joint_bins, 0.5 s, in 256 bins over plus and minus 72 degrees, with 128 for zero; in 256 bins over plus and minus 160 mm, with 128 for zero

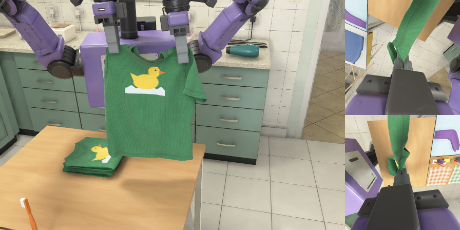R joints 157 23 74 94 7 -116 26, 341 -22 1236, 8 7 -99, 98 -18 7, 3. L joints 159 36 63 100 5 -131 8, 385 162 1216, 7 11 -99, -100 7 -6, 7. Torso joints 691. Base. Camera 1202 82 1504, -87 5 -49, 7 100 -2

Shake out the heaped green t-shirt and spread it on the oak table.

123 128 147 141 126 131 157 1 128 148 137 149 131 122 131 0 128 128 128 128
